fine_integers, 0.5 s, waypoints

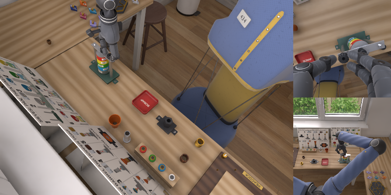R 664 -227 922, 0 -1 -100, -6 -100 1, 25, tips 0 -25 177, 15 23 178, -15 23 178. Base. Camera 894 359 1621, -33 -41 -85, -87 48 11
66370,-22655,92169,31349,-889,-27,2529,0,-2483,17666,1517,2291,17762,-1517,2301,17784,0,0,0

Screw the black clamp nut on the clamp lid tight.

66098,-22735,91769,28404,13385,-140,1907,0,-1983,17666,1517,1891,17762,-1517,1901,17784,-21,71,0
